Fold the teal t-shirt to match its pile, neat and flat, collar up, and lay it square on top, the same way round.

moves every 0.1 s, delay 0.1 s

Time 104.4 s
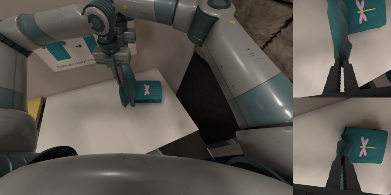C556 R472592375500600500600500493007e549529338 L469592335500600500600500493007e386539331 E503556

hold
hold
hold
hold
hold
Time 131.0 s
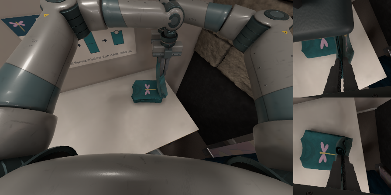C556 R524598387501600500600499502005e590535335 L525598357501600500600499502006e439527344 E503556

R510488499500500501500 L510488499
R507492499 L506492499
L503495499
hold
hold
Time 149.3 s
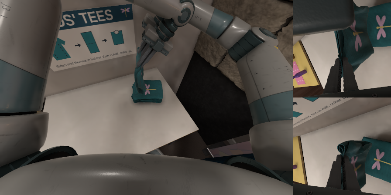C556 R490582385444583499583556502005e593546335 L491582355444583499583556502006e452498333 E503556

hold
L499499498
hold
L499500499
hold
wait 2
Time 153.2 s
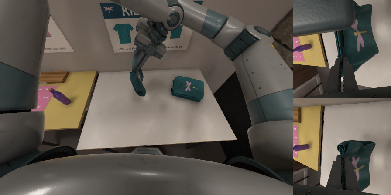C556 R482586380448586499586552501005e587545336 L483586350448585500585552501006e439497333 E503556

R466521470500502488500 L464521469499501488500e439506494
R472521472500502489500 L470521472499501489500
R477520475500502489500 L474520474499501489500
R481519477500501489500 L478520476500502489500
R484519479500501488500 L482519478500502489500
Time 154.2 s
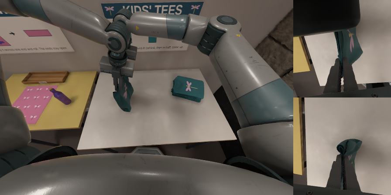C556 R464603362478598500598522496005e561539340 L463603332479598501598521497006e399506328 E503556

R508514497501501498500 L508515496500501499500
R515514498501501502500 L515514497500500502500
R521513498501500504500 L522512498500500504500
R527512498500500505500 L527512498500500504500
R529512497500500505500 L529512498501500504500e544502517
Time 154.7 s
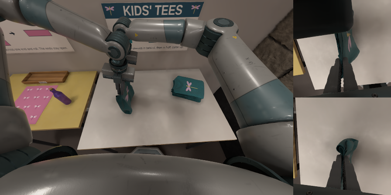C556 R467609361482598501598518495005e562541340 L466609331482598501598518495006e401510331 E503556

R530513497500500504500 L529513497501500504500e545505517
R529514497500500504500 L529514497501500504500e545506516
R528515498500500503500 L528515497500500504500
R526516498500500503500 L526516498500500503500
R525517498500500503500 L525517498500500503500
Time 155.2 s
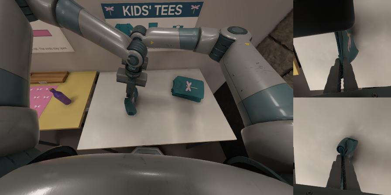C556 R478615361476597501597524495005e577547339 L477615330476597501597524496006e418512337 E503556

R524518497 L524517498
R525518498500500502500 L524518497500500502500
R525518498500500502500 L525518498500500502500
R525519498500500503500 L525519497500500502500
R524519498 L525519498501500502500
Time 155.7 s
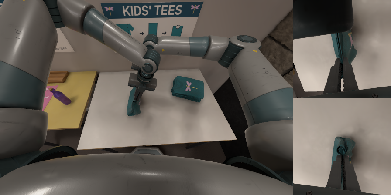C556 R488623360472596501596528495005e588553336 L487623330472596501596528496006e432517342 E503556

R524520498501500503500 L524520498501500502500
R524521497 L524521498501500502500
R524521498501500503500 L524522498500500502500
R524522498 L524522498500500502500
R524522498500500502500 L524522497500500502500e533519501
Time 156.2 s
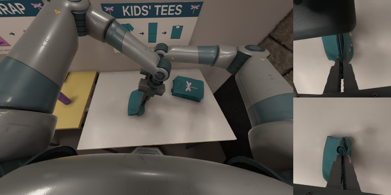C556 R498631360469595502595531496005e599559332 L496631330469595502595531496006e446524344 E503556

R524523498500500502500 L524522498500500502500
R524523498500500502500 L524523497500500502500
R524524498500500503500 L524524498501500502500
R524525498500500503500e522513486 L524525498501500502500
R524525498e522514485 L524526498501500502500
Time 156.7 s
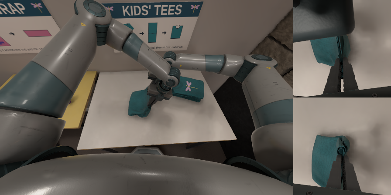C556 R507640359465594502594535496005e609566327 L506640329465594501594535496006e459532344 E503556

R524525498501500502500e520515485 L524526498500500502500
R524526498501500502500e520516484 L524526498500500502500
R524527498500500503500 L524527498500500502500e525537495
R524528498500500503500e512511489 L524527498501500502500e522544494
R524528498e517516484 L524528498501500502500e517552493
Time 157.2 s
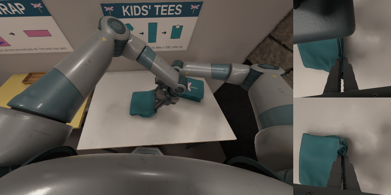C556 R517651359462592502592538496005e617571321 L516651329462592501592538496006e472543342 E503556

R522527498501500502500e515516484 L522527498501500502500e518548492
R516519498 L516520498e513534493
R509510499
hold
R500501499
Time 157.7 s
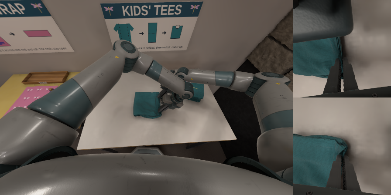C556 R525661359459591502591541496005e623576315 L524661328459591502591541496006e478559339 E503556

hold
L499499500500500500500
hold
L499499499
hold
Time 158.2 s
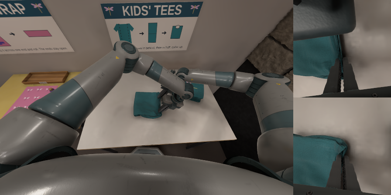C556 R526661359459591502591541496005e623577315 L524661329459591502591541496006e478559339 E503556

hold
hold
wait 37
R497499499500500500520 L497499499500500500520
R496498499 L496498499
hold
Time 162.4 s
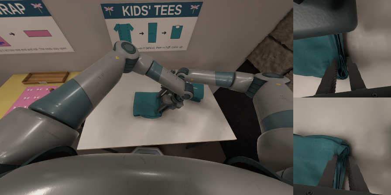C556 R525661359459591502591541496025e623577315 L524661328459591502591541496026e478559339 E503556

R497496499 L497497500
R501491499 L501491499
R505484499 L505484499
R508479499 L509478498
R509476498 L510476498
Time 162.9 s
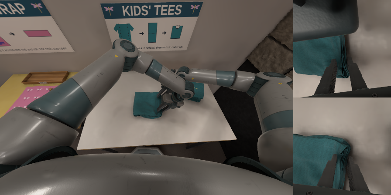C556 R526658359459591502591541496025e624576315 L524658328459591502591541496026e477558340 E503556

R510476498 L510476499
R509476499500500499504 L509477499500500499503
R506481501499500497500 L506481496500500497500
R502485504499500493509 L502486494500500494505
R500488507499500490500 L499489491500500490500
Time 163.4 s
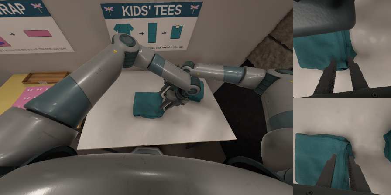C556 R529649359460592502592540496035e627571314 L528649328461592502592539496034e479553340 E503556

R498489509500500487506 L497489490499500487506
R499488511500500486500 L497489488499500486500
R499489510500500486504 L498488488499500486504e469492509
R500489509499500487500 L498489489499500487500e472493508
R500491507499500489500 L499490490499500489500
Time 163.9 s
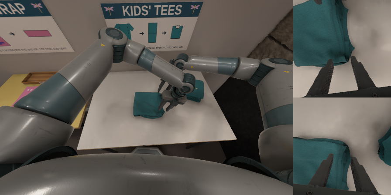C556 R530645363477597501597523495044e620564321 L528645324477597501597523496044e468549343 E503556

R499493504500500492500
R499496502
L499499498500500499500
hold
hold
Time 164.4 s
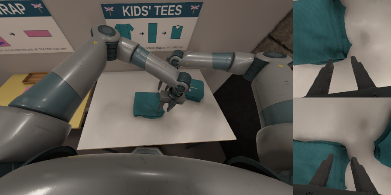C556 R530644365485599501599515495044e614561325 L528644322485599501599515496044e462547344 E503556

hold
hold
hold
L498499499
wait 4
R500499499 L501499499 B500501500
R502499499 L502499500 B499502500
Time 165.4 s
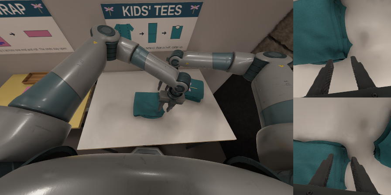C556 R530644365485599501599515495044e614561325 L528644322485599501599515496044e462547344 E503556

R505499500 L505499500 B499504500
R507499500 L506499501 B498506500
R509499501 L509499501 B498509500
R511499502 L511499501 B497510501
R513499502 L513499501 B497511501
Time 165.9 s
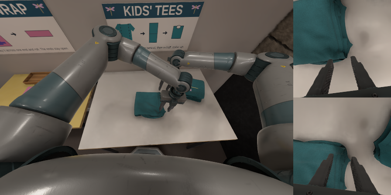C556 R532644365485599501599515495044e615561324 L530644323485599501599515496044e463548344 E503556

R515499502 L515499502 B496512501
R518499502 L517499502 B496514500
R519499502 L519499503 B496515501
R519499503 L520499503 B496515501
R520499503 L520499504 B496516501
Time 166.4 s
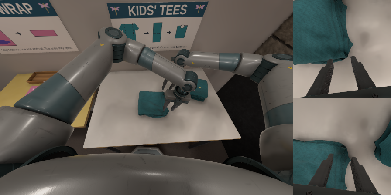C556 R538644366485599501599515495044e619560321 L536644324485599501599515495044e469549343 E503556

R522499504e511497493 L521499503 B496516500
R522499503 L521499503e518501494 B495517501
R522499504500501500500 L521499503500501499500 B495517501
R521498503 L521499503 B495517501
R520498503 L520499503 B496515501
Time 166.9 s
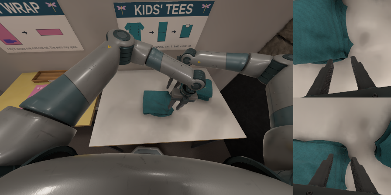C556 R547644368485599501599515495044e624559318 L545643325485599501599515495044e476550340 E503556

R520499504 L520500503 B496515501
R520499503 L519499503 B496514501
R518499503 L518499503 B496513500
R516498502 L515498503 B497512500
R514499501 L514499502 B497511500
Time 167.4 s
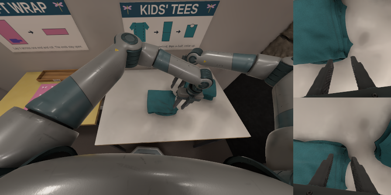C556 R556644369485599501599515495044e629559314 L553644327485599500599515495044e483551338 E503556

R512499502 L512499502 B497509501
R509499501 L509499501 B498507501
R508499501 L508499500 B499505500
R505499500 L505499500 B499504500
L503499500
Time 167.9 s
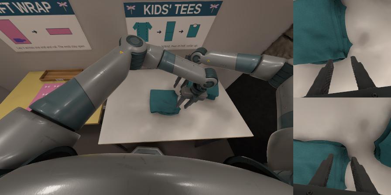C556 R561644371485599501599515495044e632559312 L558644328485599500599515495044e487552336 E503556

R500499499
hold
R500499499
hold
hold
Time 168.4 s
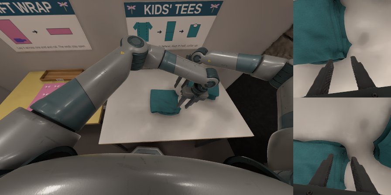C556 R562644371485599501599515495044e632559312 L559644328485599501599515495044e488552336 E503556

hold
R495508494500500497500 L496509504500500497500
R491518489500500494500 L494518509500500494500
R488526486499500492500 L493526513500500492500
R488526487499500491500 L493526513500500491500
R491524489499500491500 L495524511500500491500
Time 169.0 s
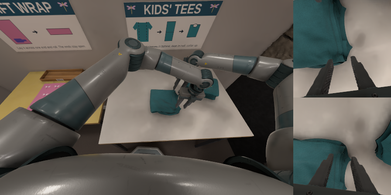C556 R560648368489599501599511495044e629560314 L558648331490599500599510495044e483556337 E503556

R494520491500500491500 L497522507500500492500
R496518493 L498518504500500494500
R498516495500500496500 L499516501
R499514497 L499514500
R499513498 L500513499
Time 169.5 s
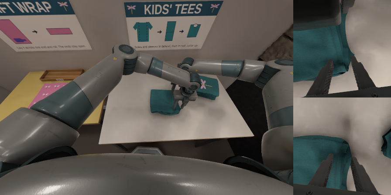C556 R558657365500600500600500494044e624564318 L557657334500600500600500495044e477562339 E503556

R499511499 L499512499
R499510499 L499510500e503506498
R499508499 L499508500
R499506499 L499506500
hold
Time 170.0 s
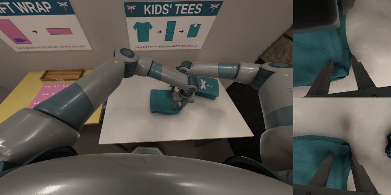C556 R558662365500600500600500495044e623567318 L557662334500600500600500495044e477565339 E503556

L499501499
hold
hold
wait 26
R499500499500500501496 L498500499500500501497
R498500499500500503492 L497500499500500503493
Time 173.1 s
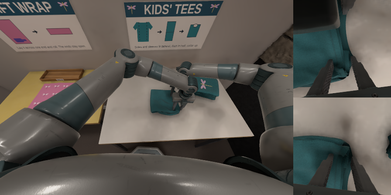C556 R557663365500600500600500495044e623567318 L557663334500600500600500495044e478566339 E503556

R498501499 L497500499
R497500499500500502497 L497500500500500502497
L496500500
R496500499500500500496 L496500500500500500496
R496500499 L495500499
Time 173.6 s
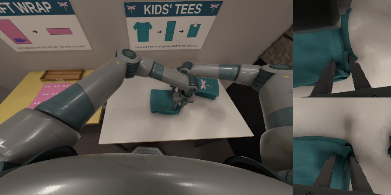C556 R557663365497600500600503494033e623568317 L556663334497600500600503495034e479566338 E503556

R496500499500500499496 L496499499500500500496
R496500499 L496499499
R496500499500500500497 L496499500500500500497
R496499500 L496500500
R496500500500500500496 L496500500500500499496
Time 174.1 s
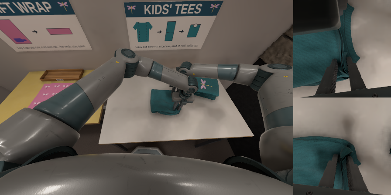C556 R556663365497600500600503494023e623568318 L555663334497600500600503495023e478565339 E503556

R496500500 L496500499
R496500499500500499497 L496499499500500499496
R496499499 L496499499
R496499499500500500496 L497500499500500500496
R496500499 L496500499
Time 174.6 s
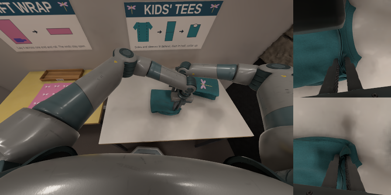C556 R555663365497600500600503494016e622568318 L554663334497600500600503495015e476565339 E503556

R496500499
hold
hold
L498500500
hold
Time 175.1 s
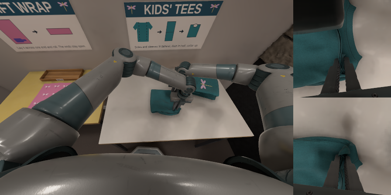C556 R554663365497600500600503494012e622568319 L553663334497600500600503495012e475565339 E503556

hold
R497500499500500500494 L497500500500500500494
R495500500500500500494 L496499500500500500494
L496499499
hold
R498499499 L498500499
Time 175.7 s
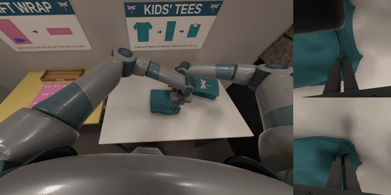C556 R553663365497600500600503494006e621568319 L552663335497600500600503495006e475565340 E503556

hold
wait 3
R494490499500500499500e495493505 L493489499
R489480500 L488479500501500499500
R484471500500499498500 L483470500
R482467500 L481467500500500498500e479477509
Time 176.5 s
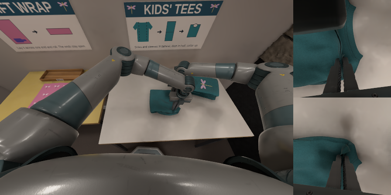C556 R552661365497600500600503494006e620567320 L550661334497600500600503495006e473564340 E503556

R480466500500500498500 L479467500
R479466500 L478467500
R477467500 L476467500500500499500
R477466500500500499500 L474466500500500499500
R474465501500500499500 L472465500
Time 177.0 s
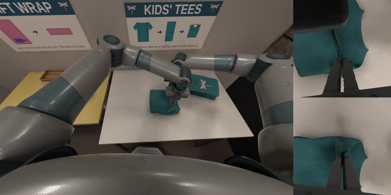C556 R544648366499600500600501494006e616560324 L543648335499600500600501495006e463554344 E503556

R472463501 L471463500
R469462501 L469462500e467473504
R467460501 L467461500e467470502
R464461501e471478515 L464461500
R463463500e470481515 L463464501
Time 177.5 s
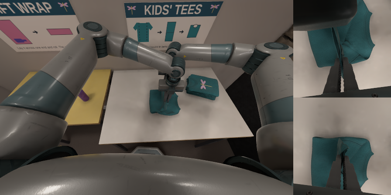C556 R533634366500600500600500494006e608553329 L532634335500600500600500495006e450544346 E503556

R462468500e467482514 L461468501e474483498
R463475500 L463475501e462486498
R473485500 L473484500e472492498
R485492500
hold
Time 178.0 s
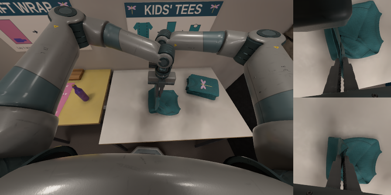C556 R519622367500600500600500494006e597546334 L518622336500600500600500495006e436535346 E503556

hold
hold
hold
hold
hold
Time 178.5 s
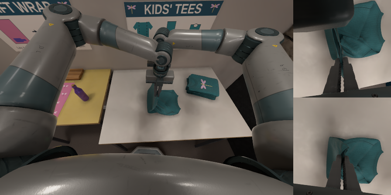C556 R518621367500600500600500494006e596545334 L516621336500600500600500495006e434534345 E503556

R500499498
hold
hold
R500499499
hold
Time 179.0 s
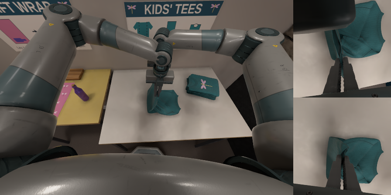C556 R518621367500600500600500494006e596545334 L516621336500600500600500495006e435534345 E503556

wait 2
R487497499 L488497499
R474494500 L475495500
R462492501 L462493501
R457492501 L457493501
R456494501 L456494501
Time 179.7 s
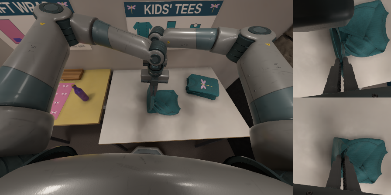C556 R510620367500600500600500494006e590545336 L509620337500600500600500495006e428533345 E503556

R458496501 L458496501
R461500501 L461500501
R462505501 L462505501e461502490
R463512500 L463513501
R463519501 L463519501
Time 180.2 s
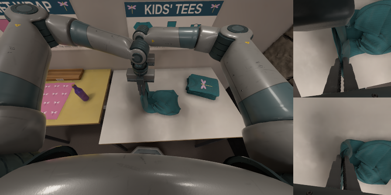C556 R494620368500600500600500494006e575545339 L493620338500600500600500495006e412533341 E503556

R464525501 L464525501
R465529501 L465529501
R467531501 L467531500
R468532500 L468532500
R469531500 L469531500
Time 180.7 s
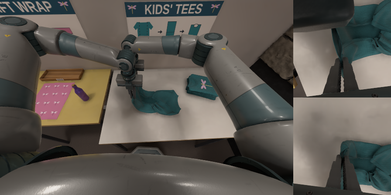C556 R480631369500600499600500494006e561552340 L478631338500600500600500495006e398539337 E503556

R470530500 L470530500
R472527501 L472528500e476516488
R474525501 L473526500e479514489
R474524501501500501500 L474524501500500501500
R475523500 L475522501
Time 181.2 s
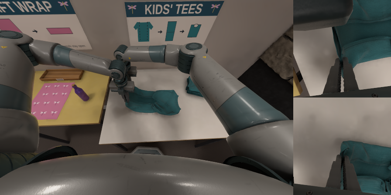C556 R468643370500600499600500494006e547560338 L466643339500600500600500495006e388547332 E503556

R475522500 L476522500
R476522500501500502500 L476522500501500501500
R477521500 L476522500
R478522500 L477522500501500502500
R479521500 L479521501
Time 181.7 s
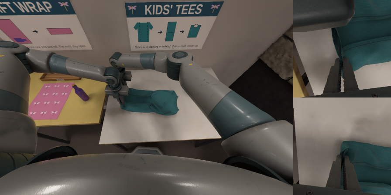C556 R458653370499600500600501494006e536567335 L456653339499600500600501494006e381552327 E503556

R480521500500500501500 L480521500
R481520500 L481521500500500501500
R483519500 L482519500e492507493
R488513499501500501500 L488513500
hold
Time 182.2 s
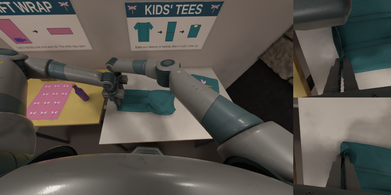C556 R450661371498600499600502495006e525573331 L448661340498600500600502494006e376557323 E503556

R499501499 L499501499
hold
hold
hold
hold
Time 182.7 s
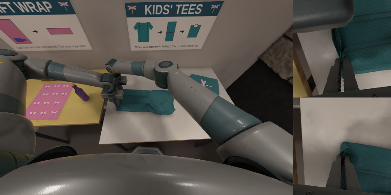C556 R449662371497600500600503495006e523574330 L447662340498600500600503494006e375557323 E503556

hold
L502499499
hold
hold
hold
R500498499500500500524 L500498499500500500523
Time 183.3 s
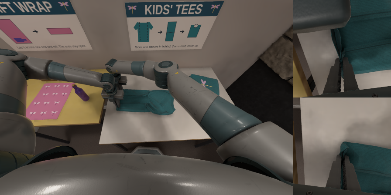C556 R449662371498600500600503495006e523574330 L447662340498600500600502494006e375557323 E503556

R499498499 L499497499
hold
R500496498 L500496499
R501487498 L501487499
R502475499500500501510 L502476499500500501510
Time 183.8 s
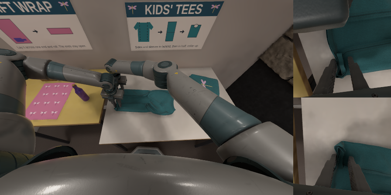C556 R448662371498600500600502495030e522574329 L447662340498600500600502494029e375556323 E503556

R505464499 L504465499
R509457498500500500506 L508458499500500501506
R517454498500500500500 L516454498500500500500
R522455498 L522455498
R520466498 L519467498e513481509
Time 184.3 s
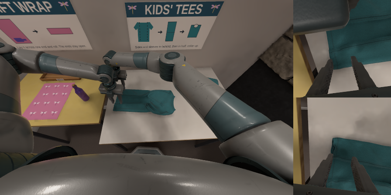C556 R451647371497600501600503495046e528566333 L450647340497600501600503495045e375550323 E503556

L513482498
hold
hold
hold
hold
